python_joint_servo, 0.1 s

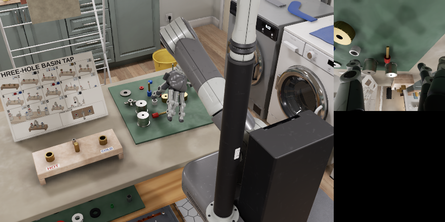R joints -14 53 -41 92 39 89 103, 640 -2 69, 0 52 -85, -100 4 2, 152, tips 0 -93 176, 30 125 157, 0 90 178, -30 123 159. Torso joints 814. Base. Camera -552 558 1054, 71 -35 -61, -45 -89 -2
arm.servo_j([-0.245, 0.925, -0.711, 1.607, 0.681, 1.558, 1.792])
arm.gripper.move(0.152)
arm.move_thumb(0.000, -0.093, 0.176)
arm.move_index(0.030, 0.125, 0.157)
arm.move_middle(0.000, 0.090, 0.178)
arm.move_ring(-0.030, 0.123, 0.159)
torso.move(0.814)
base.move(0.000, 0.000, 0.000)

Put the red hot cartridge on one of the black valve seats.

arm.servo_j([-0.215, 0.942, -0.686, 1.582, 0.668, 1.602, 1.782])
arm.move_middle(0.000, 0.091, 0.178)
arm.move_ring(-0.030, 0.125, 0.157)
